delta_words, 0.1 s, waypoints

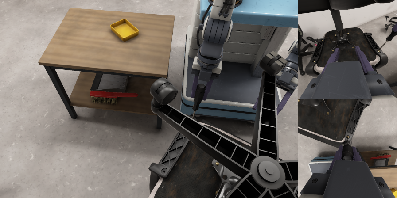R 161 623 464, -4 99 -13, -96 0 28, 27. L 369 637 410, -55 42 -72, -79 0 61, 50. Camera 1288, -1 81 59, 100 1 0

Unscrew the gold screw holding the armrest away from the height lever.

R down 2 tipnear 1 cw 26 tipright 3 close 27 L near 1 tipaway 0
